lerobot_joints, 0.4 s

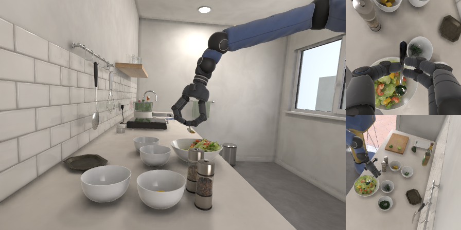R joints 3 117 -21 103 -46 24 140, 617 -760 179, 31 12 -94, 83 -51 20, 2, tips 0 -15 159, 15 10 160, -15 9 160. Torso joints 703. Camera 729 -28 291, -8 -99 -10, -100 8 5
{"j1.pos": 3.0, "j2.pos": 117.3, "j3.pos": -20.9, "j4.pos": 103.0, "j5.pos": -46.0, "j6.pos": 24.1, "j7.pos": 140.3, "grip.pos": 2, "thumb_x.pos": 0.0, "thumb_y.pos": -15.0, "thumb_z.pos": 158.8, "index_x.pos": 15.2, "index_y.pos": 10.4, "index_z.pos": 160.3, "middle_x.pos": -15.2, "middle_y.pos": 9.1, "middle_z.pos": 159.9, "t1.pos": 703.1}

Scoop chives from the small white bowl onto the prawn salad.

{"j1.pos": 16.4, "j2.pos": 119.6, "j3.pos": -37.7, "j4.pos": 107.5, "j5.pos": -31.4, "j6.pos": 25.0, "j7.pos": 141.8, "grip.pos": 0, "thumb_x.pos": 0.0, "thumb_y.pos": -12.3, "thumb_z.pos": 157.3, "index_x.pos": 15.2, "index_y.pos": 9.4, "index_z.pos": 160.5, "middle_x.pos": -15.2, "middle_y.pos": 6.8, "middle_z.pos": 158.2, "t1.pos": 703.8}
